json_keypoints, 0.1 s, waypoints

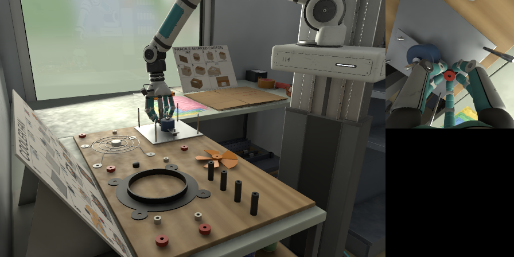R 340 -478 871, 5 17 -98, -55 -82 -17, 29, tips 0 -22 147, 21 -7 146, 13 18 147, -13 18 147, -21 -7 147. Base. Camera 1072 445 1243, -66 -67 -33, -71 70 1
{"arm": {"points": [334.9, -498.1, 988.7, 353.7, -457.8, 874.7, 326.9, -497.5, 866.6], "thumb": [0.0, -22.4, 146.8], "index": [21.0, -7.4, 146.5], "middle": [13.1, 18.0, 146.6], "ring": [-12.9, 18.1, 147.0], "little": [-21.2, -7.1, 146.5]}, "base": [0.0, 0.0, 0.000]}

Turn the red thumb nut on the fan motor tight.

{"arm": {"points": [334.4, -497.3, 988.7, 352.2, -459.5, 874.2, 328.1, -493.9, 867.1], "thumb": [0.0, -17.6, 146.8], "index": [18.0, -5.4, 146.5], "middle": [11.1, 15.0, 146.6], "ring": [-10.9, 14.3, 147.0], "little": [-18.2, -6.1, 146.5]}, "base": [0.4, -0.3, 0.000]}
